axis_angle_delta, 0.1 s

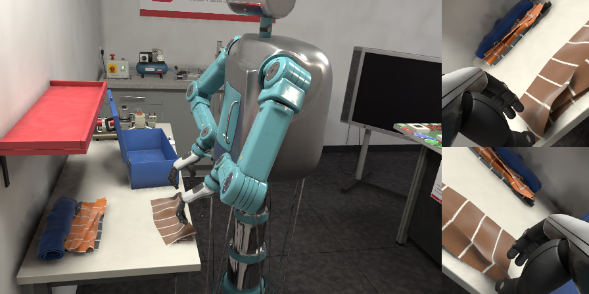R 236 -153 73, 0 0 -100, 100 -2 0, 31, tips 15 24 124, 21 69 126, 4 69 125. L 231 85 72, 0 1 -100, -100 3 0, 30, tips 15 -24 124, 21 -69 126, 4 -70 125. Base. Camera 405 1156 768, -21 -90 -37, -98 20 6

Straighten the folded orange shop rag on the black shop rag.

right position: 0.1 0.0 0.4; rotation: -0.15 0.72 0.68 0.1; gripper: 3.1; thumb: 0.0 -0.1 0.0; index: 0.0 0.1 0.0; middle: 0.0 0.1 0.1
left position: 0.2 0.0 0.4; thumb: 0.0 0.0 0.0; index: 0.0 0.0 0.0; middle: 0.0 0.0 0.0
